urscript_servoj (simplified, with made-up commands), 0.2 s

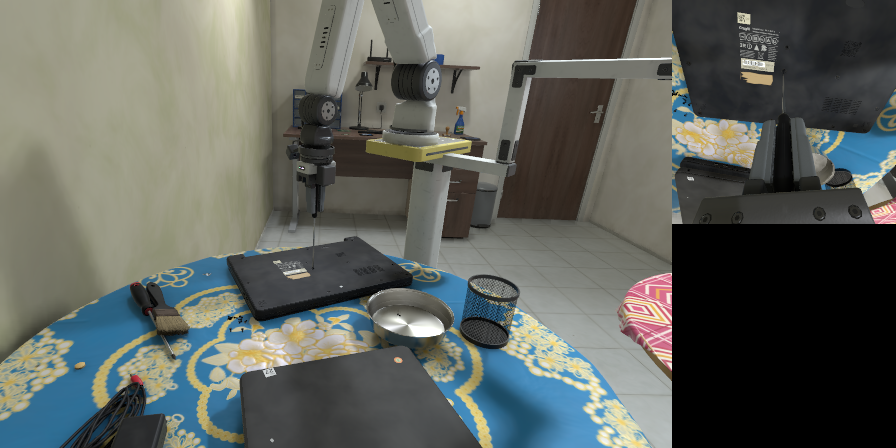R joints 2 30 134 0 16 -88, 415 -12 168, 0 0 -100, -100 7 0, 11. Camera 924 524 401, -69 -64 -34, -69 72 4
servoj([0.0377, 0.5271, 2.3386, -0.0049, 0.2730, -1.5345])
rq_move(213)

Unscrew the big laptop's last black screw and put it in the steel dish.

servoj([0.0390, 0.5589, 2.3415, 0.0016, 0.2432, -1.9879])
rq_move(255)
